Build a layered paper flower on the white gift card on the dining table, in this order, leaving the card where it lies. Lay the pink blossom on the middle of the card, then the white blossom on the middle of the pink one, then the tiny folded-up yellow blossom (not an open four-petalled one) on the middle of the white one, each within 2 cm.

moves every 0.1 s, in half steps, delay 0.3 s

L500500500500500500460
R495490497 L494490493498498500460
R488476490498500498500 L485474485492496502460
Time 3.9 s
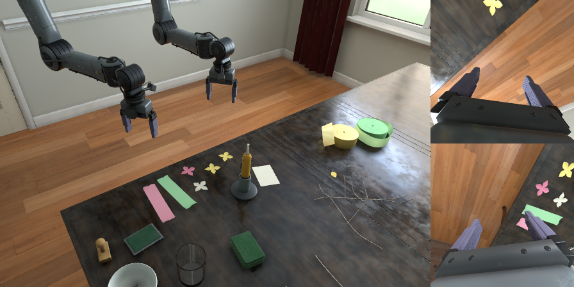C538 R435669482503600502594498467094e357616529 L507667539500600500403500524094e445619605

R477458480493500495500 L469452470486492501500
R466440475491500494500 L456432458480486500500
R461426469489500494500 L451420451474484503460
R458420466486500493500 L450416449474484503460
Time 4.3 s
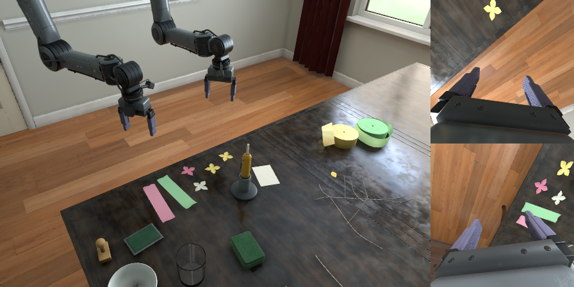C538 R434665480504600500594496467094e356617529 L505663537500600496402500522089e444619604

R458418464486502491500 L450414447474482501460
R458418466486502493500 L448414448474482501460
R458418464486500493500 L450414449474484503462
R458418464486500491500 L453416451474484503500e476496483
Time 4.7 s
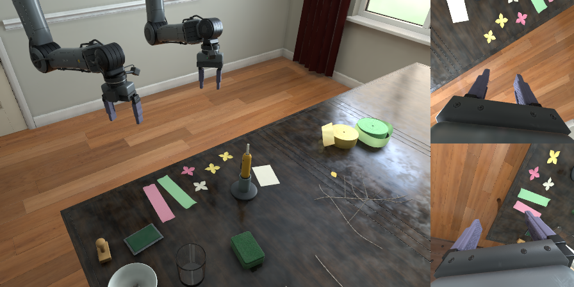C538 R424646472511599489593486467094e346618527 L493642525501597474400502507051e435619601

R458418466486500491500 L461430459478486503500e481498488
R458420466486500493500 L471452471484490501500e492498493
R458418464486502493500 L484472483490496500500e497500497
R458416464486502493500 L494490493e498500498
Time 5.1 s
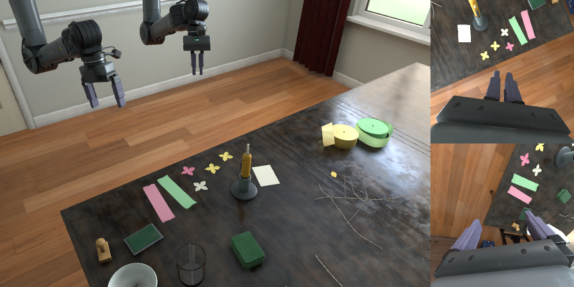C538 R416630465517596480592477469094e342618525 L483626515503591458400501496014e432619599

R460420466486500493500 Le500500498
R462424467486500493500
R468438474489502494500
R478456482493500495500e534498507
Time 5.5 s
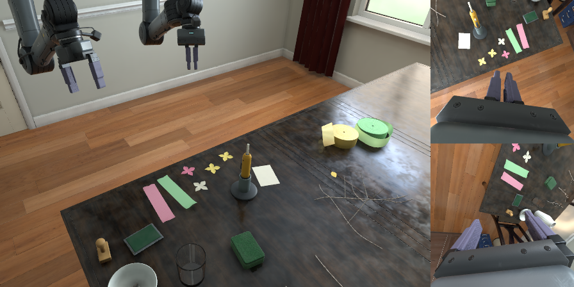C538 R405609457523592468590467472094e341617521 L480621512504588453400500493013e431619598

R488478490e546500525
R497494497e526500517
R500498498498502500500e505500503 L500500500
hold
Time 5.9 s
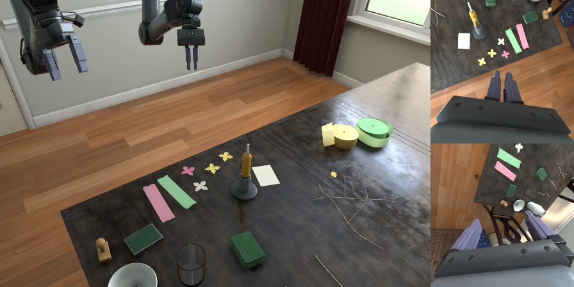C538 R400599453527589463589463474094e345617520 L480621512504588453400500493013e431619598

hold
hold
B504502496
B514508485
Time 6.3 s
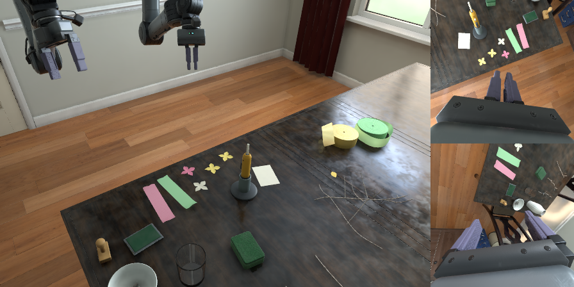C538 R400599452526589462589462473094e348617522 L480621512504588453400500493013e431619598

B528515472
B540520460
B547524453
B549525450
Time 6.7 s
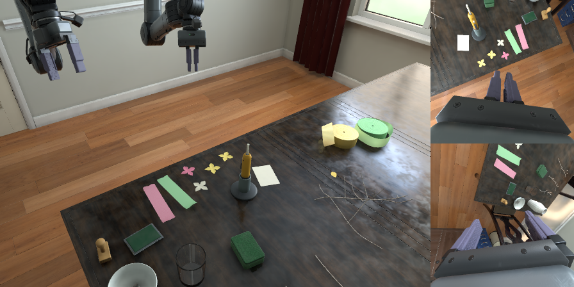C538 R399599450525589462588463471094e350617522 L482621508502588453400500496013e434619596

B547524452
B541520458
B531515468
R496502502 B517509482
